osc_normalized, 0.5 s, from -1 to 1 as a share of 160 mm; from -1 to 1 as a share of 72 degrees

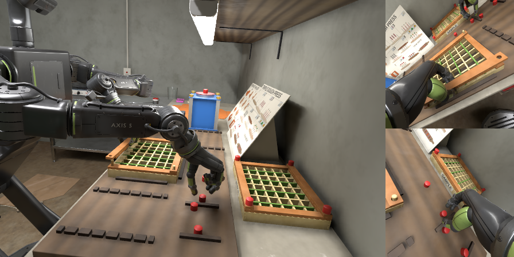R 664 -227 897, 0 0 -100, 87 50 0, 31, tips 15 24 124, 24 70 126, 6 69 125, -10 40 65, -21 39 60. L 377 -2 927, 0 -2 -100, -100 0 0, 17, tips 15 -29 124, 24 -61 126, 6 -62 125, -10 -43 56, -22 -42 51. Base. Camera 658 -793 1232, -6 96 -28, 99 8 7

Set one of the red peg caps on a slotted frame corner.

[-0.001, 0.010, 0.001, 0.000, 0.000, 0.000, 0.36, 0.000, 0.000, 0.000, 0.000, 0.000, 0.000, 0.000, 0.000, 0.000, 0.000, 0.000, 0.000, 0.000, 0.000, 0.000, 0.003, 0.008, -0.001, 0.000, 0.000, 0.000, 0.95, 0.000, 0.000, 0.000, 0.000, 0.000, 0.000, 0.000, 0.000, 0.000, 0.000, 0.000, 0.000, 0.000, 0.000, 0.000, 0.000, 0.000, 0.000]
